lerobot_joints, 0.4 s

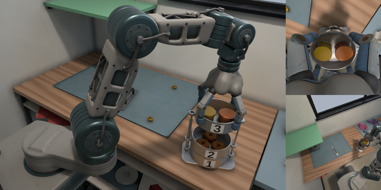R joints 73 -38 15 88 1 77 77, 426 -385 201, -1 0 -100, -40 -92 0, 125, tips 0 -71 158, 72 0 158, 0 72 158, -72 0 158. Torso joints 584. Base. Camera -223 -524 667, 70 46 -55, 56 -83 2
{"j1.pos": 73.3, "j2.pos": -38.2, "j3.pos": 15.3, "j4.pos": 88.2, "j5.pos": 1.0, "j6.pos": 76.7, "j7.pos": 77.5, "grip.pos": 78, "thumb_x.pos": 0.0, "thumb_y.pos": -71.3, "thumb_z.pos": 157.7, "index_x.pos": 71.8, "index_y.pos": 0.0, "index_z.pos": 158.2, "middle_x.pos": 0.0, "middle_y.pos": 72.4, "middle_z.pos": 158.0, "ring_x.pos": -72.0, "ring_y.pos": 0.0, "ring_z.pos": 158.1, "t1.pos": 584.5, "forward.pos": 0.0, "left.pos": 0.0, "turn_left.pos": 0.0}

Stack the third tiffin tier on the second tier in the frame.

{"j1.pos": 74.0, "j2.pos": -39.0, "j3.pos": 17.4, "j4.pos": 94.4, "j5.pos": 0.6, "j6.pos": 68.4, "j7.pos": 78.0, "grip.pos": 68, "thumb_x.pos": 0.0, "thumb_y.pos": -51.4, "thumb_z.pos": 157.6, "index_x.pos": 40.6, "index_y.pos": 0.0, "index_z.pos": 157.0, "middle_x.pos": 0.0, "middle_y.pos": 39.9, "middle_z.pos": 156.8, "ring_x.pos": -39.9, "ring_y.pos": 0.0, "ring_z.pos": 156.8, "t1.pos": 584.6, "forward.pos": 0.1, "left.pos": 0.0, "turn_left.pos": 0.0}
